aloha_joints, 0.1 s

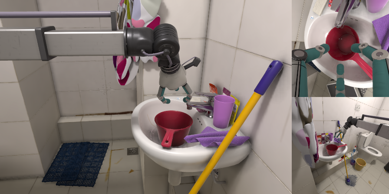R joints 50 149 176 31 -76 95, 675 -552 987, 53 13 -84, -70 -48 -52, 53, tips 0 -34 146, 30 17 146, -31 18 146. Torso joints 713. Camera 108 -881 1265, 70 59 -40, 64 -77 -1
[0.869, 0.149, 0.176, 0.532, -1.326, 1.663, 0.37, 0.000, -0.034, 0.146, 0.030, 0.017, 0.146, -0.031, 0.018, 0.146, 0.713]

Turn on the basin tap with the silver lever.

[0.817, 0.151, 0.177, 0.402, -1.253, 1.573, 0.35, 0.000, -0.034, 0.146, 0.029, 0.017, 0.147, -0.029, 0.017, 0.146, 0.713]
